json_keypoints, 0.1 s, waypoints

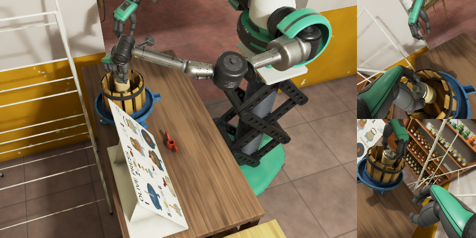R 540 -239 233, 0 1 -100, 94 34 0, 26, tips 15 26 124, 24 67 125, 6 67 125, -10 40 66, -21 39 60. L 621 -5 219, -3 -1 -100, -25 97 0, 42, tips 15 -16 124, 24 -72 126, 7 -73 125, -10 -43 56, -22 -42 51. Base. Camera 759 940 1018, -25 -63 -74, -94 34 2
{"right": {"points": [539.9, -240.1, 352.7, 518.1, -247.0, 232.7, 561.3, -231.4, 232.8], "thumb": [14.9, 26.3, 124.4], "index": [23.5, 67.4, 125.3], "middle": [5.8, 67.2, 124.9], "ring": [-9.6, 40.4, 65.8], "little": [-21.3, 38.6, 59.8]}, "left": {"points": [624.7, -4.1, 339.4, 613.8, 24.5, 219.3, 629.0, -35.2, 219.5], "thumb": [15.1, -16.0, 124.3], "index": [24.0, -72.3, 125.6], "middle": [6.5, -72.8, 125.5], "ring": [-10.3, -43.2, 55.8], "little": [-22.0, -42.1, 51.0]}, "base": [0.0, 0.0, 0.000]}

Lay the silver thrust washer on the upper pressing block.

{"right": {"points": [539.2, -240.0, 353.2, 517.9, -246.7, 233.2, 560.2, -231.5, 233.3], "thumb": [15.0, 25.9, 124.4], "index": [23.5, 67.1, 125.2], "middle": [5.8, 66.9, 124.4], "ring": [-9.8, 40.8, 65.0], "little": [-20.8, 38.6, 59.0]}, "left": {"points": [624.4, -3.4, 337.6, 615.7, 17.5, 217.5, 627.2, -27.8, 217.8], "thumb": [15.0, -20.1, 123.8], "index": [23.6, -69.9, 125.1], "middle": [6.5, -70.5, 125.0], "ring": [-10.7, -42.8, 55.3], "little": [-21.3, -41.6, 51.3]}, "base": [-0.1, 0.3, 0.000]}
